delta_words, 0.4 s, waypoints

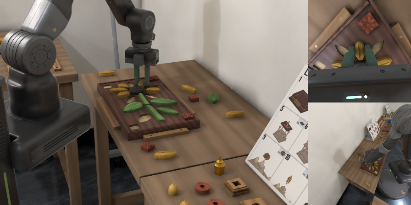R -42 639 1492, 0 100 0, 96 0 -28, 24. Camera 679, 0 44 90, 100 0 0

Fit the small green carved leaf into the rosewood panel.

R up 1 near 1 tipaway 0 open 15
